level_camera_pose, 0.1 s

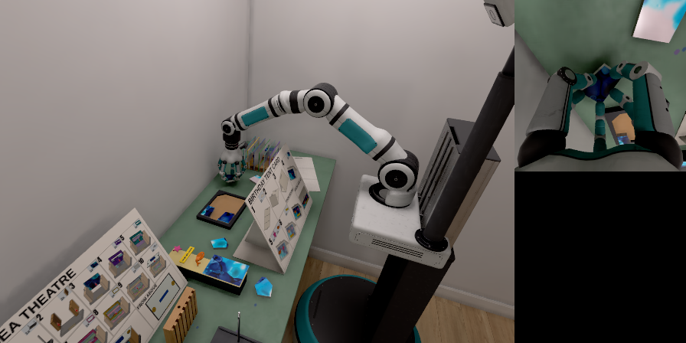R -84 794 1173, 0 100 0, -3 0 -100, 40, tips 0 -23 145, 34 -11 146, 14 20 145, -22 30 145, -34 -12 145. Base. Camera 841, 2 55 84, 100 -4 0
R479699543500600500497500400040t500500500i500500500m500500500r500500500l500500500 B500500500

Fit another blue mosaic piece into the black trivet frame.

R479698543500600500497500400025t500505498i490503497m494492496r505493497l509503497
